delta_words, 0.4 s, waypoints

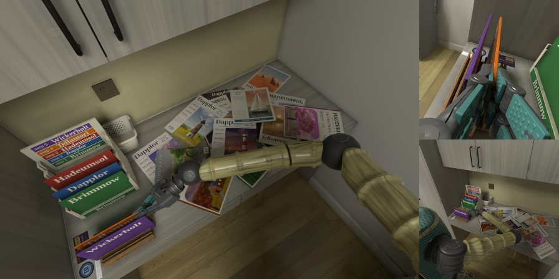R -299 782 224, -80 38 -47, -51 0 86, 5. Base. Camera 909, -6 83 56, 100 7 0

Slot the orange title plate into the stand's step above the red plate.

R up 15 close 5 B500500500
